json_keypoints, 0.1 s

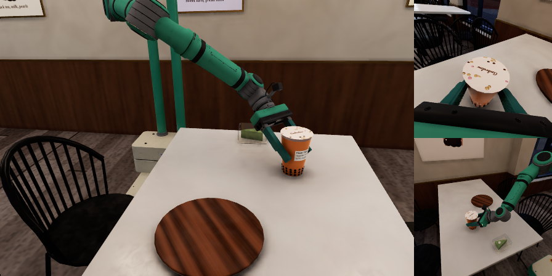R 473 706 820, 59 56 -58, 69 -72 0, 79. Camera 1274 594 1249, -88 -18 -43, -18 98 -3
{"arm": {"points": [402.6, 638.5, 889.5, 439.2, 741.9, 820.0, 507.8, 670.5, 820.4]}}

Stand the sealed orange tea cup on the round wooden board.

{"arm": {"points": [404.0, 638.3, 912.3, 445.7, 738.4, 843.7, 507.5, 671.7, 844.2]}}
